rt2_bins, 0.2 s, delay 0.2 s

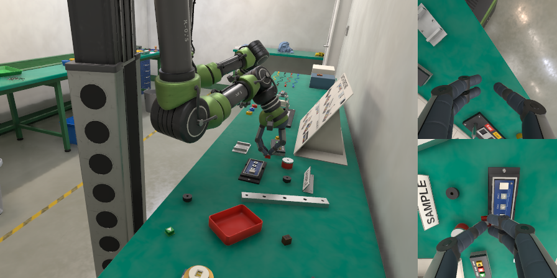R 365 73 77, -1 2 -100, -97 23 1, 0, tips 0 -9 145, 12 8 147, -12 8 147. L 300 438 126, 0 0 -100, -50 87 0, 20, tips 0 19 146, 12 -18 147, -12 -18 147. Base. Camera 163 -800 490, 0 92 -40, 100 2 5

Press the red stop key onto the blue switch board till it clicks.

0 126 128 126 128 127 127 255 128 128 128 128 128 128 128 128 128 128 128 128 128 128 128 214 128 128 128 128 128 128 128 128 128 128 128 128
